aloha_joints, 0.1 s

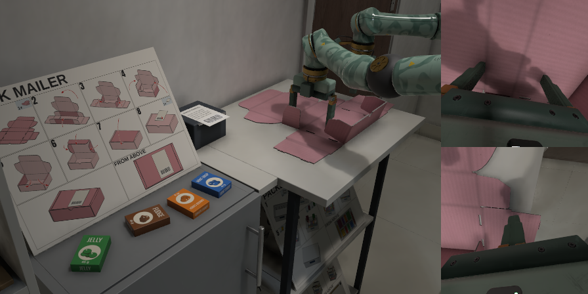R joints 79 28 -71 72 104 -110 59, 598 -190 41, 4 2 -100, 30 -95 -1, 0. L joints 77 -8 -51 34 79 -112 -21, 620 31 15, 0 0 -100, -100 2 0, 110. Torso joints 280. Base. Camera 72 1045 542, 58 -65 -49, -75 -66 -1
[1.341, -0.146, -0.896, 0.595, 1.386, -1.951, -0.365, 1.00, 1.376, 0.481, -1.231, 1.259, 1.823, -1.922, 1.034, 0.00, 0.280, 0.000, 0.000, 0.000]

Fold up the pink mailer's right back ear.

[1.331, -0.147, -0.904, 0.586, 1.372, -1.926, -0.380, 1.00, 1.427, 0.373, -1.259, 1.025, 1.816, -1.934, 1.184, 0.00, 0.280, 0.000, 0.000, 0.000]
